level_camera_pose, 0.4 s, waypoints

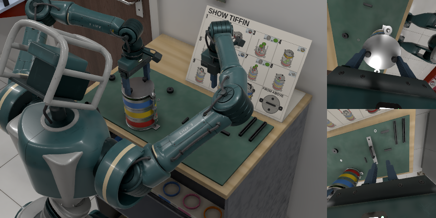R 124 979 1158, 0 100 0, 77 0 -63, 26. L -144 997 1210, 0 100 0, -63 0 -78, 87. Base. Camera 1177, -4 68 73, 100 6 0
R531745539500600500577500437026 L464749553500600500437500422087 B500500500

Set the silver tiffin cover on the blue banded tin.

L464750553500600500437500422073
